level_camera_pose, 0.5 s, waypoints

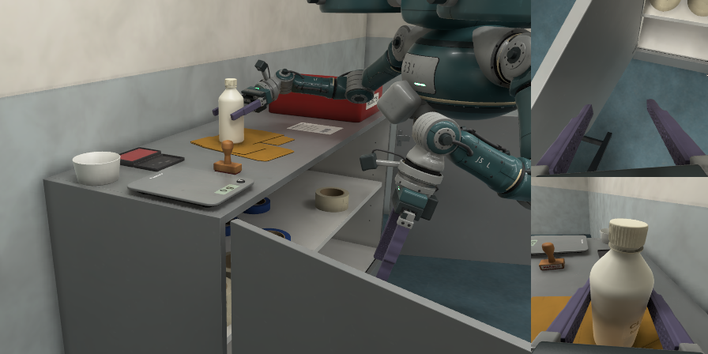R -104 290 1430, -70 29 -66, -69 0 73, 66. L 197 409 797, -29 96 -2, 16 8 98, 80. Camera 659, 0 31 95, 100 -1 0
R474573608430529434431500573066 L549602449471596498516508598080

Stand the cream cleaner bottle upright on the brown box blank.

R474574608430529434431500573060
